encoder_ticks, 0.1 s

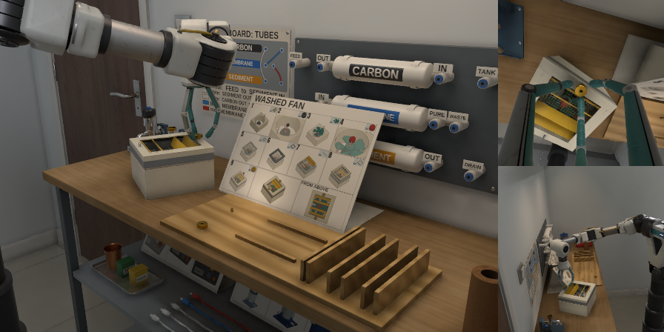R joints 67 42 -62 76 -110 97 -24, 606 -239 142, 0 -1 -100, -60 -80 0, 39, tips 0 -26 199, 23 13 199, -22 13 199. Torso joints 478. Base. Camera -600 -951 513, 86 39 -32, 41 -91 -1
2812,2521,1342,2913,794,3155,1770,39,0,-26,199,23,13,199,-22,13,199,478,0,0,2048

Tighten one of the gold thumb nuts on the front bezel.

2830,2529,1310,2915,816,3138,1372,39,0,-26,199,23,13,199,-22,13,199,478,0,0,2048
